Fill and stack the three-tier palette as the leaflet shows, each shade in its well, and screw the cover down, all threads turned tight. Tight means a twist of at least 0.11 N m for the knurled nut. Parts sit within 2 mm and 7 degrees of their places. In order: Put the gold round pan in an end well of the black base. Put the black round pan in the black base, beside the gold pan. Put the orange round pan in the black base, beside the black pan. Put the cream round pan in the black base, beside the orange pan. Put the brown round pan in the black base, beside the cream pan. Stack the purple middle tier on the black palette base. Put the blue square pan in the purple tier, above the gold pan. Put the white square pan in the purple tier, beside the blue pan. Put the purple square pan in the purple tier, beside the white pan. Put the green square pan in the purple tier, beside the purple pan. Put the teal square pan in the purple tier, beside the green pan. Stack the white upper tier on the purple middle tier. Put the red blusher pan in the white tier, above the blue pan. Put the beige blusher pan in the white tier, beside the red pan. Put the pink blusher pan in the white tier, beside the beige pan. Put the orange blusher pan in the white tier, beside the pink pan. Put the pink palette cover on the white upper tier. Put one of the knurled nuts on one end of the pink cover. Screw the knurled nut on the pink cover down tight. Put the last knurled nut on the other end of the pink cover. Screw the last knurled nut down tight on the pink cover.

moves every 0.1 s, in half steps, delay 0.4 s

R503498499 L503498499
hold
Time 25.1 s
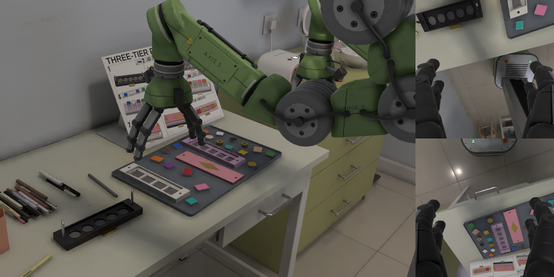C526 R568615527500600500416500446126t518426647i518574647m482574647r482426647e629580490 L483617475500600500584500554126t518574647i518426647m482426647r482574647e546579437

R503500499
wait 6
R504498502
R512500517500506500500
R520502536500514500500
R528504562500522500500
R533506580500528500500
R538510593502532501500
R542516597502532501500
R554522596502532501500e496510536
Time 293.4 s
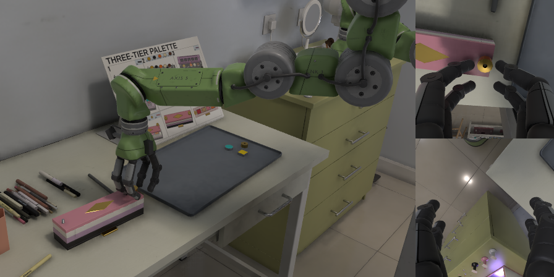C526 R608625605500600500400500499126t518426647i518574647m482574647r482426647e644576538 L466658495505600496561500580029t519522647i518477646m482478647r482522646e534574476

L501498498500512500500t500494497i500508497m500508497r500493497
L500498496500522500500t500489495i500516494m500514494r500486494
L498498495500536500500t500486494i500520492m500517492r500483493
L496498494502558501500i500519492r500488495
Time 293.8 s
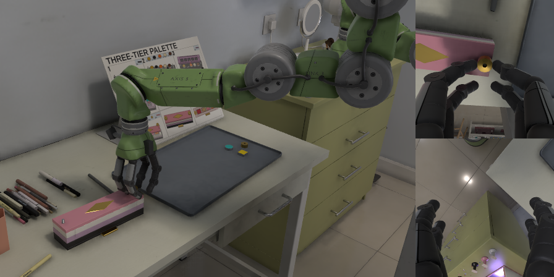C526 R608625605500600500400500499126t518426647i518574647m482574647r482426647e644577538 L466658495505600495562500579019t519517647i518482647m482484647r482517646e534575476

L492498494502578501500t500486494i500520492m500509496r500491496
L489498495500598500500
L486496496499610502500
L485498499500618500500
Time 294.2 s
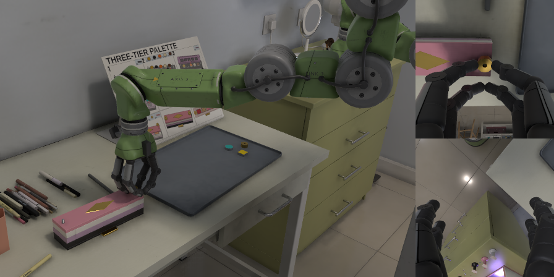C526 R608625605500600500400500499126t518426647i518574647m482574647r482426647e644577538 L465658494505600495574500568016t519516646i518483646m482494642r482507642e534575476

L485498504500620500500
L486498507500620500500
L489498510502620501500
L491498514502620501500
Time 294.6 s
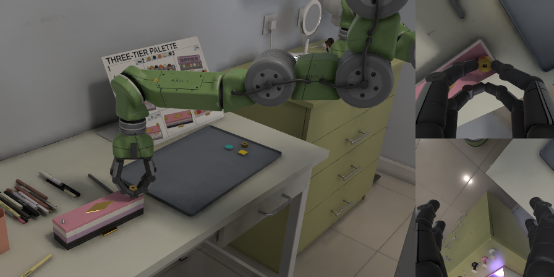C526 R608625605500600500400500499126t518426647i518574647m482574647r482426647e644577538 L462658493500600493600500497016t519516646i518484646m482495642r482506642e535579476

L493498514500622500500
L497498516500620500500
L501498516500620500500
L506498516502620501500
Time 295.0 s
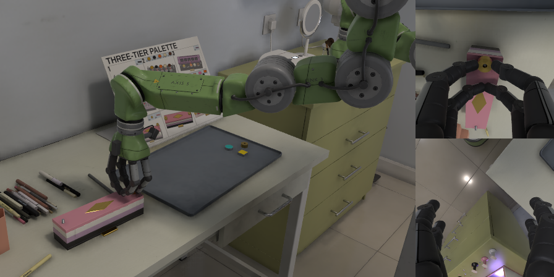C526 R608625605500600500400500499126t518426647i518574647m482574647r482426647e644577538 L459658494495600495571500430016t519516646i518484646m482495642r482506642e535581476

L508498515500620500500
L513498515500620500500
L515498511500620500500
L518498509502620501500
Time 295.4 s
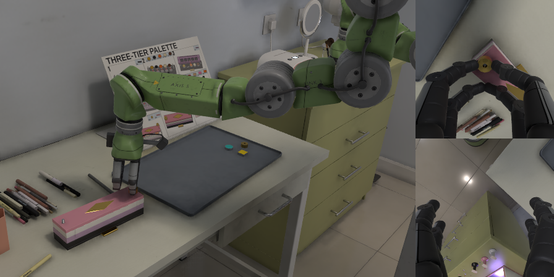C526 R608625605500600500400500499126t518426647i518574647m482574647r482426647e644577538 L458658498494600501481500402016t519516646i518484646m482495642r482506642e535585476

L520498505500620500500
L520498500500620500500
L519498498500618500500
L516498494500604500500
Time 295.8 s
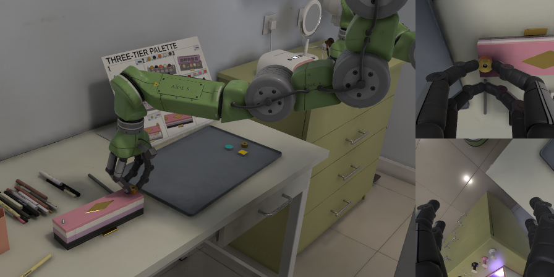C526 R608625605500600500400500499126t518426647i518574647m482574647r482426647e644577538 L460658501497600506413500451016t519516646i518484646m482495642r482506642e536587476

L513498495500586500500
L509498495500552500500
hold
hold
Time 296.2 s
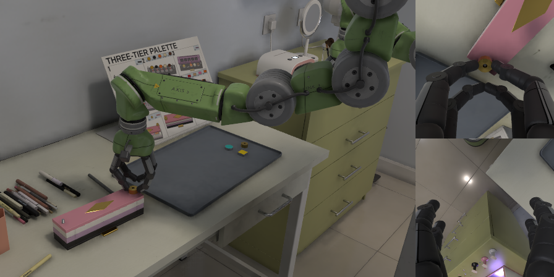C526 R608625605500600500400500499126t518426647i518574647m482574647r482426647e644577538 L464658501502600506406500533016t519516646i518484646m482495642r482506642e536589476

hold
L502498501500494500500t500493497i500510496m500505498r500496498
L500498500500486500500t500501500i500501500m500501500r500499500
L496498503500468500500i500499500m500499500r500501500
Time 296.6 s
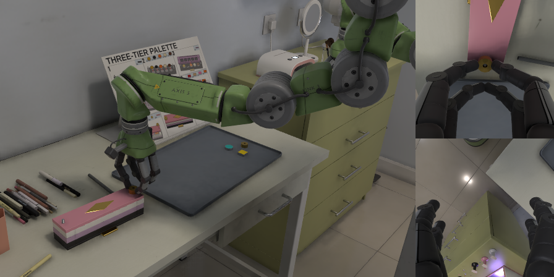C526 R608625605500600500400500499126t518426647i518574647m482574647r482426647e644577538 L465658501504600505421500561016t519516646i518484646m482495642r482506642e536589476

L494498504500448500500t500501500i500499500m500498500r500501500
L491498505500422500500t500502500i500498500m500498500r500502500
L488498501500400500500t500503500i500498500m500497500r500503500
L486498498499390502500t500505500i500495500m500490502r500509502
